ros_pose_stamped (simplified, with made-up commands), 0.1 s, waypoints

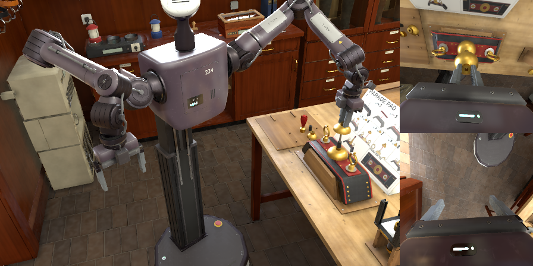R 284 -394 408, 0 0 -100, 0 100 0, 110. L 414 473 274, -2 -5 -100, 92 -39 0, 21. Base. Camera 1049 -622 1061, -69 45 -57, 59 81 -7
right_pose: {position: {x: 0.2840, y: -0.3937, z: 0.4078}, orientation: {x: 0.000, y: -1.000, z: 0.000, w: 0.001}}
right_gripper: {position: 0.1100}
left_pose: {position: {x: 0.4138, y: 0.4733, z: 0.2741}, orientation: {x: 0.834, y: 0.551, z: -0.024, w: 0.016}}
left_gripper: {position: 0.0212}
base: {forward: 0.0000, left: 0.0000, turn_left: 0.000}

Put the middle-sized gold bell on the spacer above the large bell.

right_pose: {position: {x: 0.2835, y: -0.3935, z: 0.4080}, orientation: {x: 0.000, y: -1.000, z: -0.001, w: 0.001}}
left_pose: {position: {x: 0.4138, y: 0.4733, z: 0.2681}, orientation: {x: 0.834, y: 0.551, z: -0.024, w: 0.016}}
left_gripper: {position: 0.0000}
base: {forward: 0.0000, left: -0.0001, turn_left: 0.001}
